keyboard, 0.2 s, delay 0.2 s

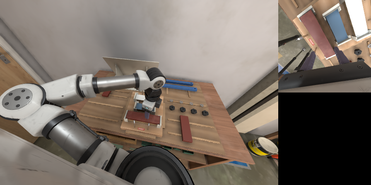R 58 436 276, 0 100 0, 47 0 88, 63. Base. Camera 590, 0 72 69, 100 0 0

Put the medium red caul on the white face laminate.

> d42 f7 s7 e13
